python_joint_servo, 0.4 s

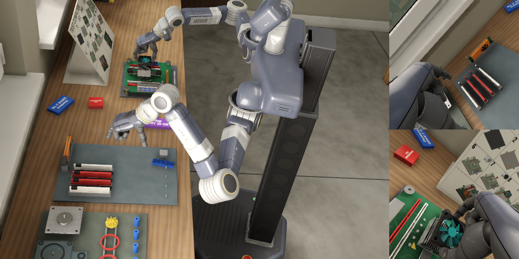R joints 62 90 -85 97 77 -60 24, 546 -257 117, 0 0 -100, 97 24 0, 34, tips 15 13 124, 15 79 125, 6 45 63, -10 43 56, -22 42 51. L joints 80 83 -47 102 80 -97 15, 431 395 251, 1 1 -100, -100 0 -1, 72, tips 15 13 123, 15 -106 123, 6 -43 74, -10 -40 66, -21 -39 59. Torso joints 461. Base. Camera 123 1462 1293, 7 -75 -66, -98 -19 11
right.servo_j([1.088, 1.569, -1.486, 1.687, 1.335, -1.048, 0.413])
right.gripper.move(0.034)
right.move_thumb(0.015, 0.013, 0.124)
right.move_index(0.015, 0.079, 0.125)
right.move_middle(0.006, 0.045, 0.063)
right.move_ring(-0.010, 0.043, 0.056)
right.move_little(-0.022, 0.042, 0.051)
left.servo_j([1.402, 1.457, -0.824, 1.788, 1.394, -1.700, 0.260])
left.gripper.move(0.072)
left.move_thumb(0.015, 0.013, 0.123)
left.move_index(0.015, -0.106, 0.123)
left.move_middle(0.006, -0.043, 0.074)
left.move_ring(-0.010, -0.040, 0.066)
left.move_little(-0.021, -0.039, 0.059)
torso.move(0.461)
base.move(0.000, 0.000, 0.000)

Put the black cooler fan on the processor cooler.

right.servo_j([1.087, 1.561, -1.492, 1.688, 1.325, -1.043, 0.416])
right.gripper.move(0.019)
right.move_thumb(0.016, 0.026, 0.123)
right.move_index(0.016, 0.065, 0.123)
right.move_middle(0.006, 0.045, 0.062)
right.move_ring(-0.011, 0.043, 0.055)
right.move_little(-0.022, 0.041, 0.051)
left.move_thumb(0.015, 0.012, 0.123)
left.move_index(0.015, -0.106, 0.124)
